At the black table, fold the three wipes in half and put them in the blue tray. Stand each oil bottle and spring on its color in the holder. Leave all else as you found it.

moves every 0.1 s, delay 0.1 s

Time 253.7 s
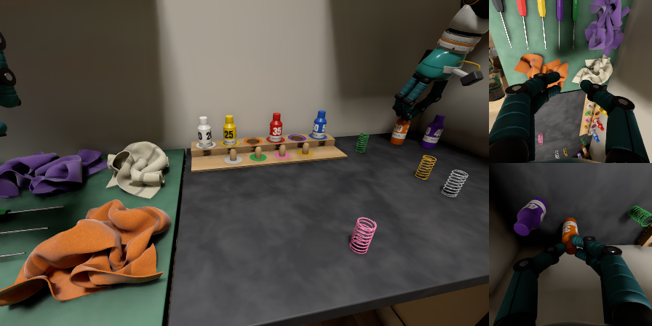C528 R604537384493596527403500476008t500485645i512508646m488513647e613472294 L440513301493594534483466592030t500524645i512476646m488477646e380442247 E486529

R500497499
R499494497
R498491496
R498491495
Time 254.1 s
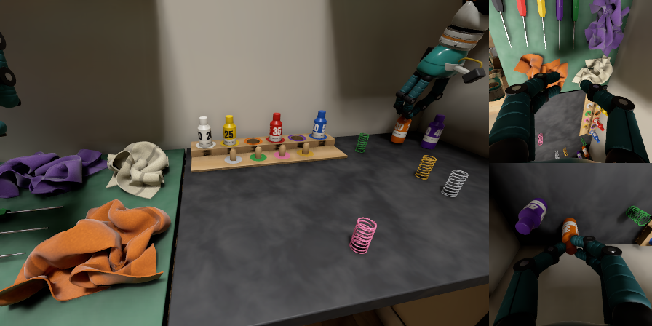C528 R604535384493596527403500476008t500485645i512508646m488513647e614472294 L440513301493594534483466592030t500524645i512476646m488477646e380442247 E486529

R496491493
R494493490
R491494487
R488493484
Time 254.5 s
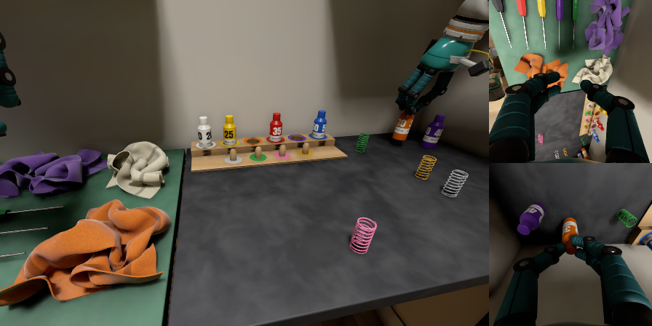C528 R602532381494596527403500476008t500485645i512508646m488513647e617469291 L440513301493594534483466592030t500524645i512476646m488477646e380442247 E486529

R484494481
R481495478e510487489
R477494476e509486489
R474494476e507489491
